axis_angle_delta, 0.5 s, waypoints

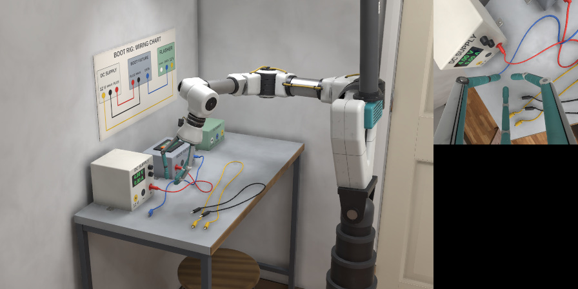R 589 127 101, 30 19 -93, -85 -39 -35, 28, tips 0 -21 199, 18 10 199, -18 10 199. Base. Camera -356 1669 914, 42 -83 -36, -89 -45 -1

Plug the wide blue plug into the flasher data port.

position: 2.6 8.8 -4.6; rotation: -0.05 0.58 -0.82 13.2; gripper: 2.8; index: 0.0 0.0 0.0; middle: 0.0 0.0 0.0
base: -0.1 0.1 0.0
